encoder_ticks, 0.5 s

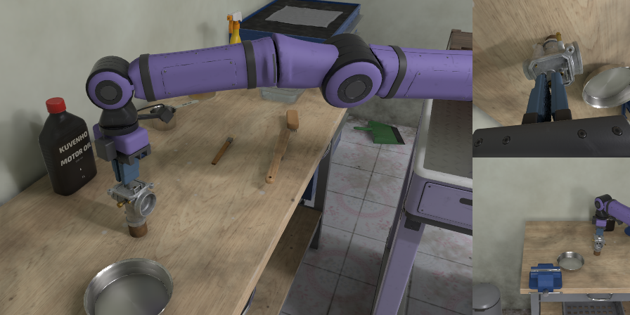R joints 54 77 -15 19 14 84 132, 722 -803 153, 1 -1 -100, 19 98 -1, 6. Camera 1234 -332 622, -76 -35 -55, -42 91 -1
2662,2920,1883,2262,2212,3008,3554,6

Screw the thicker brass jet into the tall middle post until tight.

2660,2926,1860,2253,2236,3012,3843,6
